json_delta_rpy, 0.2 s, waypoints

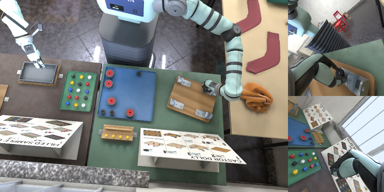R 470 -299 219, 14 10 -98, 81 57 17, 0, tips 12 34 104, 18 42 105, 4 41 105. L 310 518 38, 1 -1 -100, 56 83 0, 13, tips 14 -21 105, 13 -58 106, 5 -37 56. Base. Camera 794 206 1065, -33 -2 -94, -22 97 6

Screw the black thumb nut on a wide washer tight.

{"right": {"position": {"x": -1.0, "y": -0.2, "z": 0.4}, "rotation": {"roll": 0.2, "pitch": 0.2, "yaw": -0.7}, "thumb": {"thumb_x": 0.3, "thumb_y": 3.8, "thumb_z": -1.2}, "index": {"index_x": -0.3, "index_y": -2.6, "index_z": -0.6}, "middle": {"middle_x": 0.0, "middle_y": -0.6, "middle_z": -0.2}}, "left": {"position": {"x": -2.0, "y": -0.2, "z": -0.2}, "rotation": {"roll": 0.3, "pitch": 0.3, "yaw": 47.2}, "grip": 0.19, "thumb": {"thumb_x": -0.5, "thumb_y": 3.0, "thumb_z": 0.0}, "index": {"index_x": 0.0, "index_y": -1.1, "index_z": -0.1}, "middle": {"middle_x": 0.0, "middle_y": 0.1, "middle_z": -0.4}}}
